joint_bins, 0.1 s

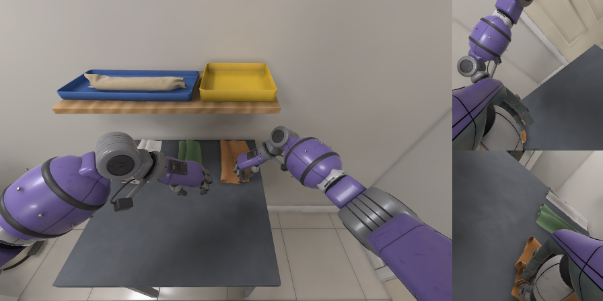R joints 73 19 -46 56 77 -69 -74, 573 -76 14, 7 0 -100, 3 100 0, 0, tips 16 42 122, 21 56 124, 4 57 124, -13 55 122. L joints 57 46 -40 123 66 -69 -30, 429 91 143, 21 1 -98, -17 98 -3, 34, tips 15 -22 124, 21 -71 125, 4 -71 125, -13 -72 122. Torso joints 435. Base. Head 0 45. Camera 166 0 561, 71 0 -70, 0 -100 0

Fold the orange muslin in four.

127 131 129 133 129 127 127 0 128 128 128 128 128 128 128 128 128 128 128 128 129 127 127 125 129 128 125 91 128 128 128 128 128 128 128 128 128 128 128 128 128 128 128 128 128 128
